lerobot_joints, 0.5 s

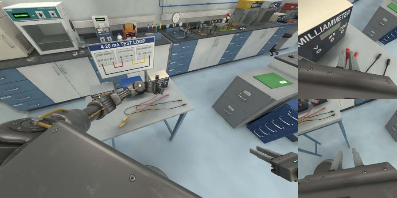R joints 45 89 -66 132 -29 -10 -100, 429 -362 167, 54 46 -71, 65 -76 0, 30. L joints 42 25 -43 78 -32 -39 -117, 730 188 63, 72 -26 -64, -29 -95 6, 11. Torso joints 816. Head 25 49. Camera 121 32 659, 59 27 -76, 42 -91 0
{"right_j1.pos": 44.8, "right_j2.pos": 88.8, "right_j3.pos": -65.7, "right_j4.pos": 131.5, "right_j5.pos": -28.7, "right_j6.pos": -10.2, "right_j7.pos": -99.8, "right_grip.pos": 27, "left_j1.pos": 42.5, "left_j2.pos": 25.3, "left_j3.pos": -42.6, "left_j4.pos": 77.5, "left_j5.pos": -31.6, "left_j6.pos": -39.0, "left_j7.pos": -117.1, "left_grip.pos": 10, "t1.pos": 816.1, "pan.pos": 24.8, "tilt.pos": 49.3}

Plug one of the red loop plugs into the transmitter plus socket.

{"right_j1.pos": 44.7, "right_j2.pos": 88.8, "right_j3.pos": -65.7, "right_j4.pos": 131.5, "right_j5.pos": -28.7, "right_j6.pos": -10.3, "right_j7.pos": -99.8, "right_grip.pos": 27, "left_j1.pos": 29.2, "left_j2.pos": 33.7, "left_j3.pos": -36.5, "left_j4.pos": 101.4, "left_j5.pos": -23.3, "left_j6.pos": -55.1, "left_j7.pos": -101.9, "left_grip.pos": 0, "t1.pos": 816.1, "pan.pos": 24.8, "tilt.pos": 49.3}
